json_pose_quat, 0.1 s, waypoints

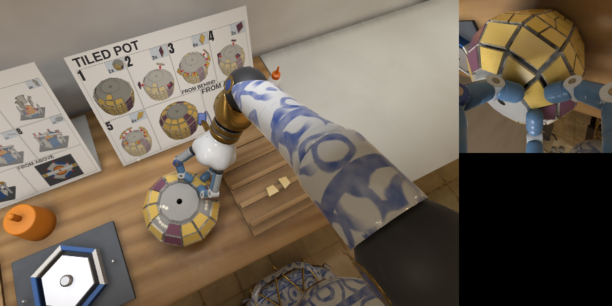R 537 197 128, -21 50 -84, -64 -72 -26, 22, tips 0 -21 133, 16 9 132, -16 8 132. Base. Camera 357 241 713, 34 -22 -91, -44 -90 5
{"arm": {"position": [0.537, 0.197, 0.128], "rotation": [0.209, -0.908, 0.312, 0.186], "gripper": 0.022, "thumb": [0.000, -0.021, 0.133], "index": [0.016, 0.009, 0.132], "middle": [-0.016, 0.008, 0.132]}, "base": [0.000, 0.000, 0.000]}

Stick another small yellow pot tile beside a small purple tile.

{"arm": {"position": [0.536, 0.197, 0.127], "rotation": [0.208, -0.908, 0.312, 0.187], "gripper": 0.028, "thumb": [0.000, -0.023, 0.133], "index": [0.019, 0.010, 0.132], "middle": [-0.019, 0.009, 0.132]}, "base": [0.000, -0.001, 0.000]}
